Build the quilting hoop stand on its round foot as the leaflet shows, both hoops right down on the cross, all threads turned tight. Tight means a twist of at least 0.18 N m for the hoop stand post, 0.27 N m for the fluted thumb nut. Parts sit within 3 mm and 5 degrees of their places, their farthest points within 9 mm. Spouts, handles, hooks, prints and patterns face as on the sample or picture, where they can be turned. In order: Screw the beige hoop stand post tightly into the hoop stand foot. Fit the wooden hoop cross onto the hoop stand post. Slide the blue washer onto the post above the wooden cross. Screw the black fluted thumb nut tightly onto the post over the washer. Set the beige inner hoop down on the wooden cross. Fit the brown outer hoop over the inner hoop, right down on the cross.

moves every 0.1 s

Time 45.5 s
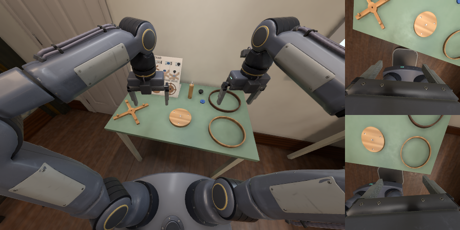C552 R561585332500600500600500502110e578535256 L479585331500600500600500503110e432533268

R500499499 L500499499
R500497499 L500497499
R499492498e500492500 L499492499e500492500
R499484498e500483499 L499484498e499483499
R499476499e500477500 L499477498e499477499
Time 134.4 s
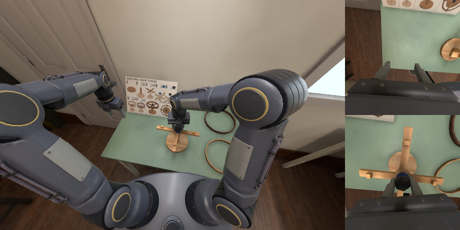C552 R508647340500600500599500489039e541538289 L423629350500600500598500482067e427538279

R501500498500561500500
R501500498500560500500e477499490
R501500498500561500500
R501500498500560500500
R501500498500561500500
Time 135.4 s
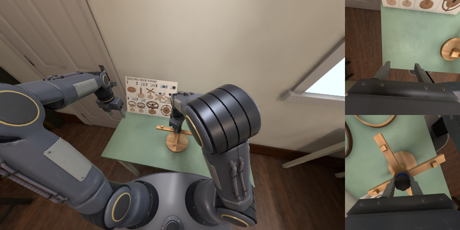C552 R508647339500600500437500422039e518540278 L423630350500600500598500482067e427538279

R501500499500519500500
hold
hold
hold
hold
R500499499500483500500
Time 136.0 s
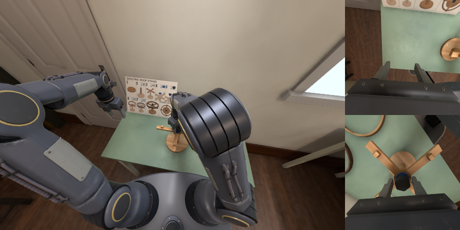C552 R508648339500600500425500434051e516541278 L423630350500600500598500482067e427538279

R500499499500465500500
R501500499500452500500
R501500499500444500500
R501499499500439500500
R501499499500438500500
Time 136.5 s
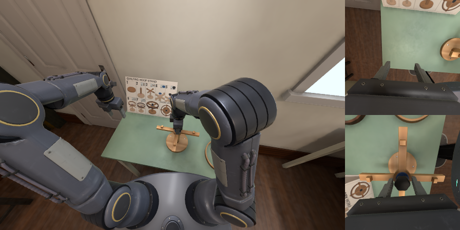C552 R508648339500600500502500400051e526538282 L423630350500600500598500482067e427538279

R501499499500438500500
R501499499500439500500
R500499499500438500500
R500500499500439500500
R501500499500440500500
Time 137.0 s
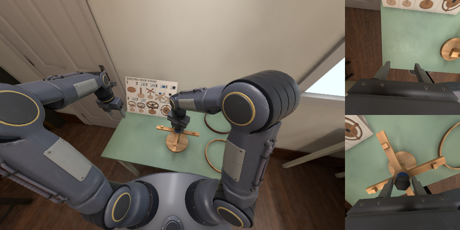C552 R507647339500600500586500449051e538538288 L423630350500600500598500482067e426538279

R501499499500439500500
R501499499500439500500
R501500499500439500500
R501500499500438500500
R501499499500439500500
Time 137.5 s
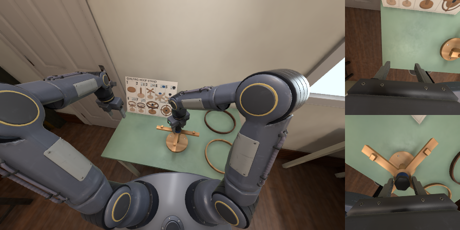C552 R508648339500600500577500564051e548539293 L423630350500600500598500482067e426538279

R500499499500438500500
R500500499500439500500
R501500499500438500500e511505508
R501500499500437500500
R500499499500438500500
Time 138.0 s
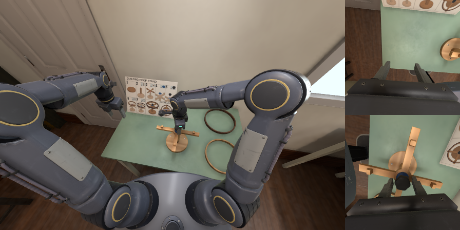C552 R508648339500600500476500597051e555542297 L423629350500600500598500482067e426538279

R500499499500438500500
R501499499501439500500
R501500499501440500500
R501500499500439500500
R500500499500439500500
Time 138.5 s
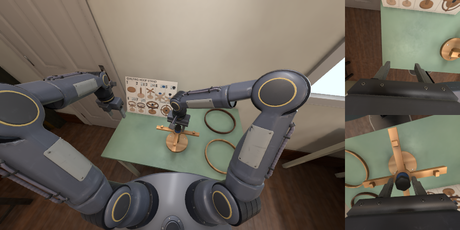C552 R508648339500600500402500520051e562546302 L423629350500600500598500482067e426538279

R500499499500439500500
R500499498500439500481
R500499499500447500500
R501500499500458500500
R501500499500476500500
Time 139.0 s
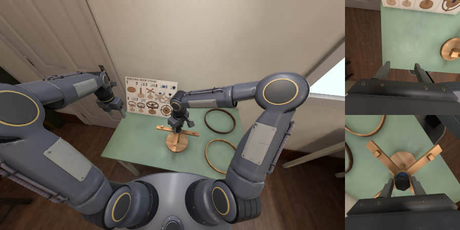C552 R507647339500600500430500429041e568551307 L423629350500600500598500482067e426538279

R501500499500494500500
R501500499500515500500
R501500499500533500500
R501500499500548500500
R501500499500557500490
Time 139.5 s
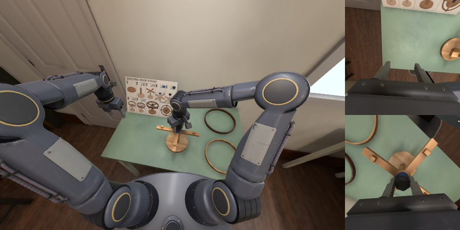C552 R508647339500600500410500456039e566549305 L423629350500600500598500482067e427538279

R501500499500562500500
R501500499500562500500
R501500499500562500500
R501500499500561500500
R501500499500562500500
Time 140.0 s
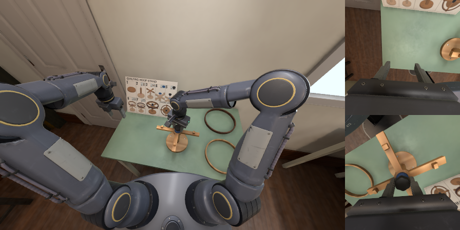C552 R508647339500600500422500562039e560544301 L423630350500600500598500482067e427538279

R501500499500562500500
R501500499500561500500e483493490
R501500499500560500500
R501500499500562500500
R501500499500562500500
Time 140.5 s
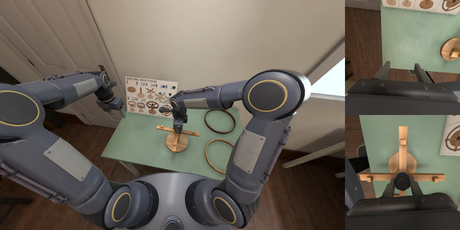C552 R508647340500600500521500598039e552541296 L423629350500600500598500482067e427538279

R501500499500562500500
R501500499500561500500
R501500499500561500500
R501500498500561500500
R501500498500561500500
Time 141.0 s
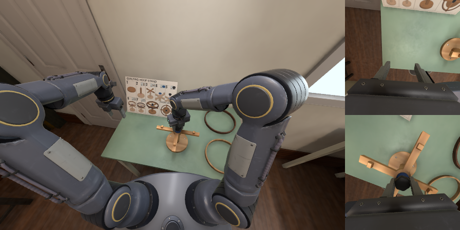C552 R508647340500600501597500524039e544538291 L423629350500600500598500482067e427538279

R501500499500563500500
R501500499500561500500
R501500498500561500500
R501500498500562501500
R501500499500561501500
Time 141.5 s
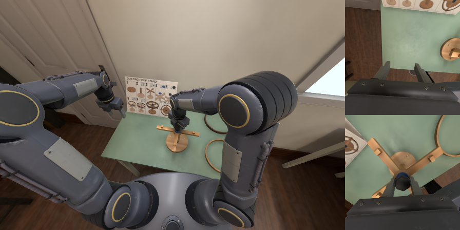C552 R508648339500600500563500422039e534538286 L423629350500600500598500482067e427538279

R501500499500562500500
R501500499500561500500e473504488
R501500499500561500500
R501500499500560500500
R501500499500553500500
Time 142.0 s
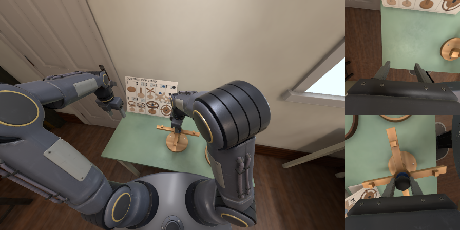C552 R508647340500600500458500409039e521539280 L423629350500600500598500482067e427538279

R501500499500544500500
R501500499500525500500
hold
hold
hold
R501500499500501500512
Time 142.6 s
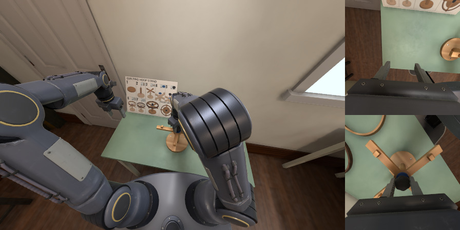C552 R508647340500600500426500433039e516541278 L423629350500600500598500482067e427538279

hold
hold
hold
R501500499500494500500
R501499499500483500500
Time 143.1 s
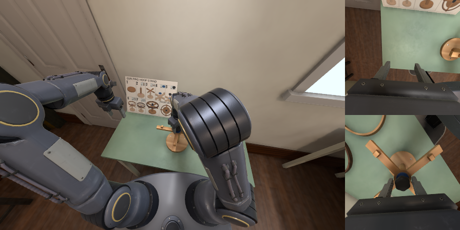C552 R508648339500600500428500431051e516541278 L423629350500600500598500482067e427538279

R501499499500468500500
R500499499500453500500
R500500499500444500500
R501499499500441500500
R501499499500442500500
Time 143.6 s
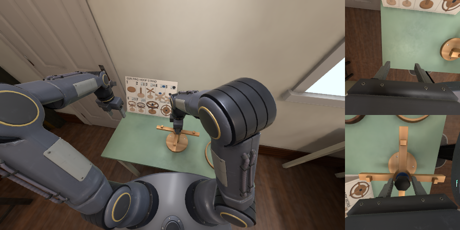C552 R508648339500600500502500400051e526538282 L423629350500600500598500482067e427538279

R501499499500443500500
R501500499500442500500
R501500499500442500500
R500499499500441501500
R500499499500442500500
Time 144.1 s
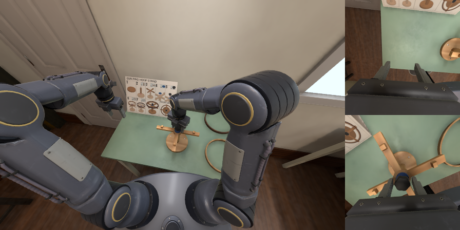C552 R508648339500600500589500454051e538538288 L423629350500600500598500482067e427538279

R501499499500443500500
R501500499500442500500
R501500499500442500500
R501499499500442500500
R501499499500442500500
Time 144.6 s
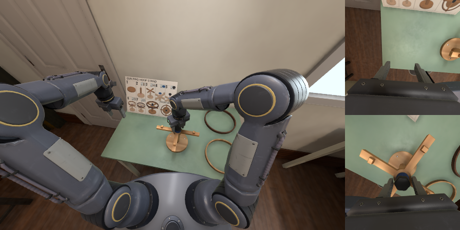C552 R508647339500600500584500555051e547539293 L423629350500600500598500482067e427538279

R500500499500443500500
R500500499500442500500
R501499499500441500500
R501499499500449500481
R500500499500459500500
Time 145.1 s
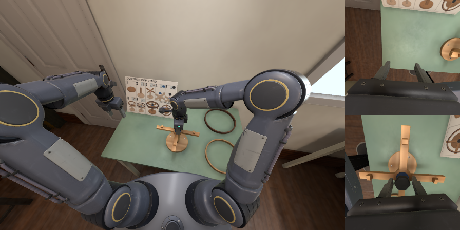C552 R508647339500600500497500600051e554542297 L423629350500600500598500482067e426538279

R500500499500473500500
R501499499500488500500
R501499499501504500500
R501499499500518500500
R501499499500527500500
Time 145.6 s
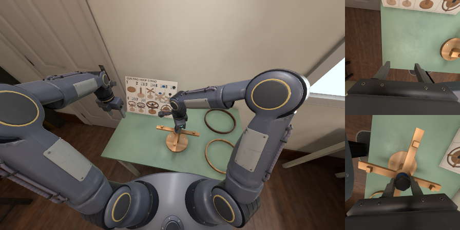C552 R508648339500600500484500599039e555542298 L423629350500600500598500482067e426538279

R501499499500530500490
R500499499500525500500
R500499499500514500500
hold
hold
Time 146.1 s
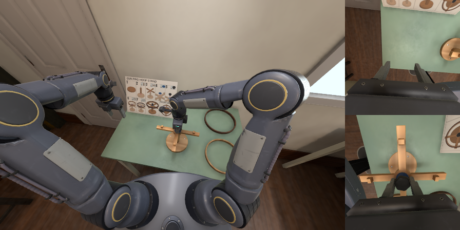C552 R508648339500600500515500599039e553541297 L423629350500600500598500482067e426538279

R501499499501502500518
hold
hold
hold
hold
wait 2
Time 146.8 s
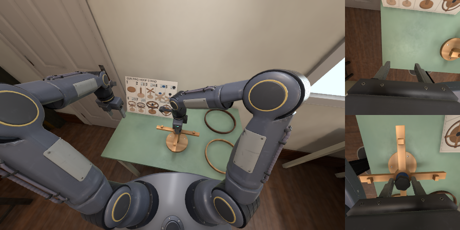C552 R508647339500600500516500599056e553541296 L423629350500600500598500482067e426538279

hold
hold
R501494499
R501489499
R501485499
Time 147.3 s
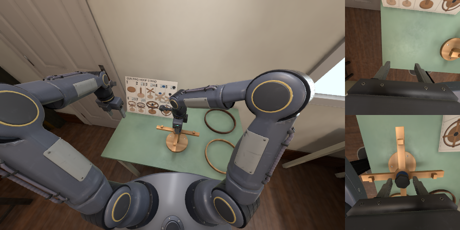C552 R508645339500600500516499599057e554541295 L423629350500600500598500482067e426538279

R504485498500501500500
R513488496500503501500
R525492495500505500500
R539496493500507500500
R548498492500510500500
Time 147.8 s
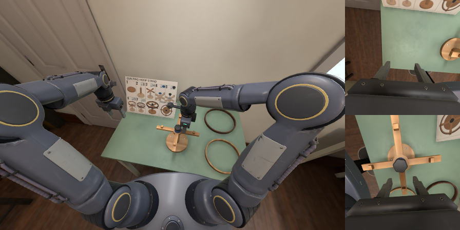C552 R517640338500600501523499597057e561538288 L423629350500600500598500482067e427538279

R554502491500512500500
R555507492500512500500
R555512493500512500500
R553515493500512500479
R552519494500512499500
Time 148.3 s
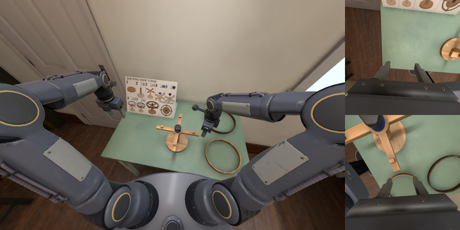C552 R548646334499600500546500589057e572537279 L423629350500600500598500482067e426538279

R552523495500512499500
R550526496500512500500
R549528496500512500500e505505513
R548529496500512500500
R547529497500512499500
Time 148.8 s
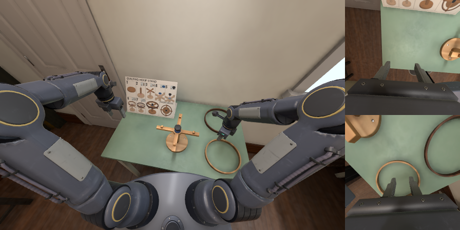C552 R574661332499600500564500577036e576539283 L423629350500600500598500482067e426538279

R548530496500513499500
R546529497500512500500
R545529497501512500500
R543529497501512499500
R536527497500510499500
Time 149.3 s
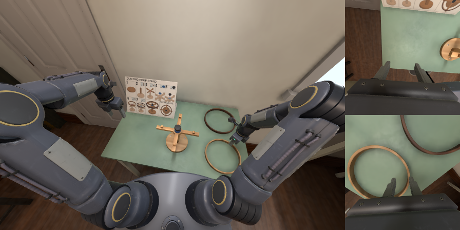C552 R598677331500600500580500560036e585548294 L423629350500600500598500482067e426538279

R527522498500508500500
R515516498500505500500
R506510498
R501504499
hold
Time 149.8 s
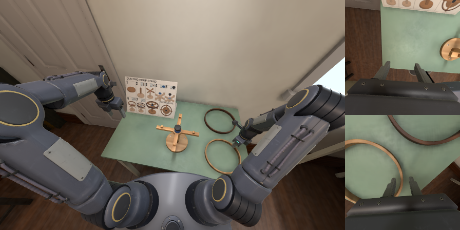C552 R604683331500600500583500556036e590555298 L423629350500600500598500482067e426538279

hold
hold
hold
R499500499
hold
R499499499
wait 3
R499502499
R499506499501501500486
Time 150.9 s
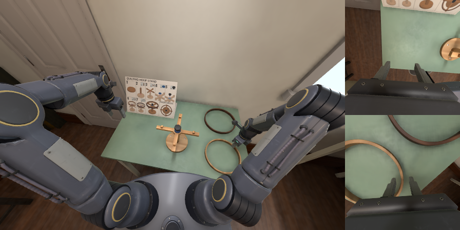C552 R604684331500600500583500556036e590555299 L423629350500600500598500482067e426538279

R499511499
R499514499
R499512500
R499508499
R500503499500500499500
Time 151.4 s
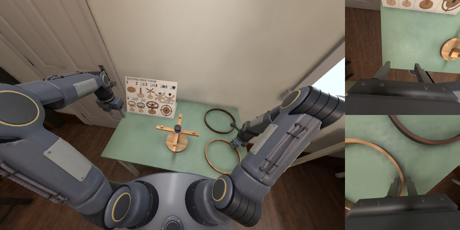C552 R603690330500600500584500555022e591559302 L423629350500600500598500482067e426538279

hold
hold
R500499499500500500478
hold
R500500500
hold
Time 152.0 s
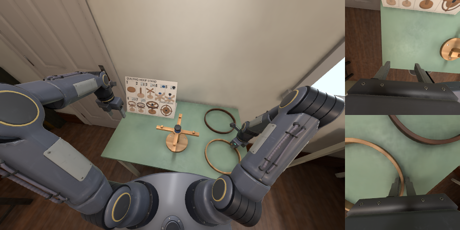C552 R603690331500600500584500555009e591559303 L423629350500600500598500482067e426538279

hold
hold
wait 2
R500494499
R500487499
R499475499
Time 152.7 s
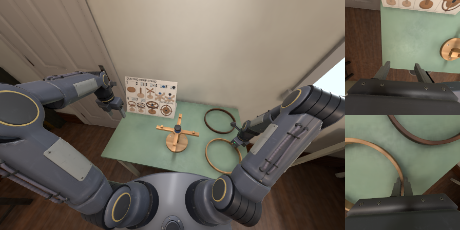C552 R603687331501600500584499555007e590557301 L423629350500600500598500482067e426538279

R499465498
R499453499
R498447500
R496444501
R492445502
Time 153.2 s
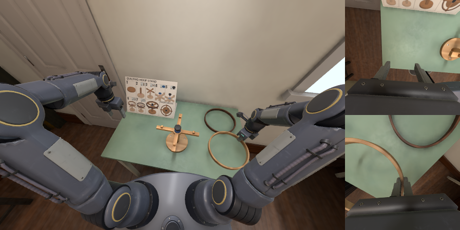C552 R602661331501600500583499555007e584544285 L423629350500600500598500482067e426538279

R487447504
R480450507
R472455511
R464462514
R457471517
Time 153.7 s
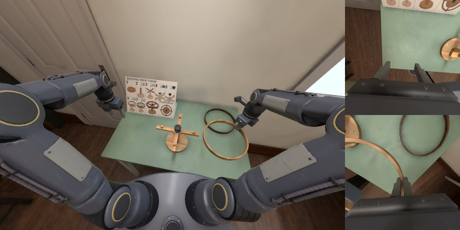C552 R588638337501600500584499555007e579537271 L423629350500600500598500482067e426538279

R452480518
R450490519
R449495518
R447499518
R447501517
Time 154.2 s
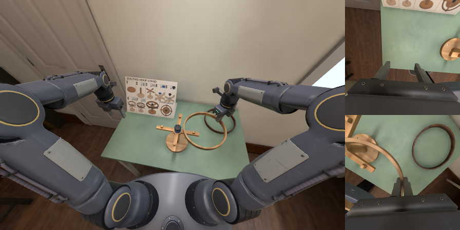C552 R562634347501600500584499555007e574537278 L423629350500600500598500482067e426538279

R448505515
R447508513
R449510512
R452512510
R461511508
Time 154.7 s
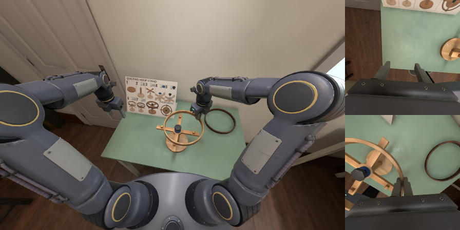C552 R535639353501600500584499555007e565540291 L423629350500600500598500482067e426538279

R473509505
R485507502
R494506500500500501500
R499504499
hold
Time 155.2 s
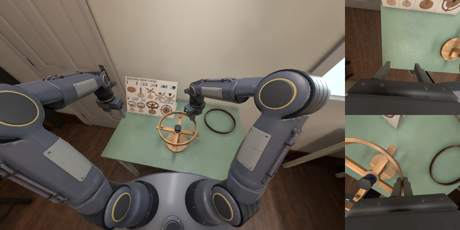C552 R530643355500600500584500555007e560542296 L423629350500600500598500482067e426538278

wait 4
R501499499
R502499499
hold
hold
hold
R500503498
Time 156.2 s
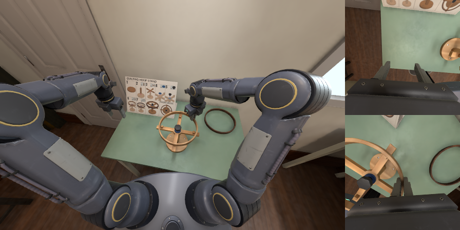C552 R530643355500600500584500555007e561542296 L423629350500600500598500482067e426538279

R499507498
R500511498
R500512499
R500512499
R500509499500500501514
